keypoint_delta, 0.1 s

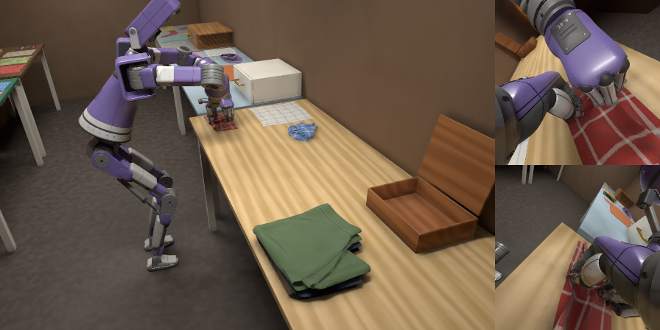R -236 804 1936, 0 100 1, -30 -1 95, 0, tips 14 36 125, 22 49 125, 2 49 125, -13 48 121. L -158 804 1958, 0 100 0, -30 0 95, 0, tips 15 -38 125, 22 -52 126, 4 -52 125, -13 -47 122. Base. Camera 820, -3 49 87, 100 5 0

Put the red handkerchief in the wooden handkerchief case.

R500495499500500500500500500t505535483i497480490m503491495r500500501 L500496501500500500500500500t505464482i497521490m501510494r500499500
